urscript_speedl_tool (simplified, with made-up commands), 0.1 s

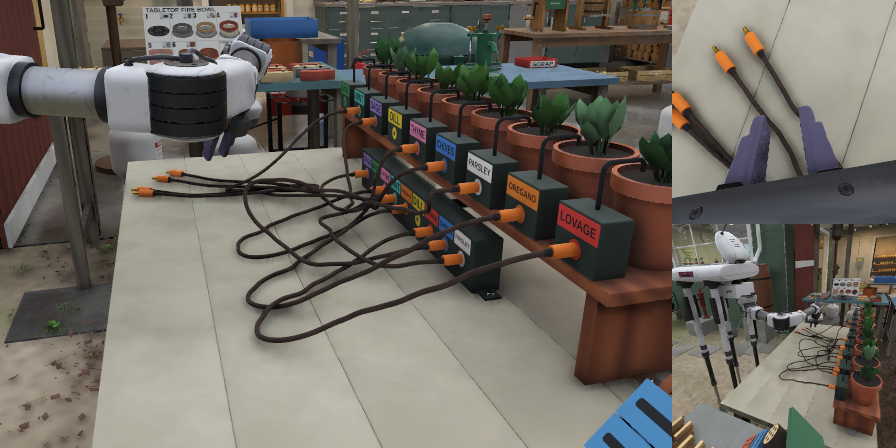R -235 319 1227, -38 84 38, 70 -1 72, 27. Base. Camera 388, 0 36 93, 100 0 0

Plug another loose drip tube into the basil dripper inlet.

speedl(in_tool([0.153, 0.017, 0.124, 0.49, 0.00, -0.77]), a=5)
rq_move(192)
set_base([0.000, 0.000, 0.00])
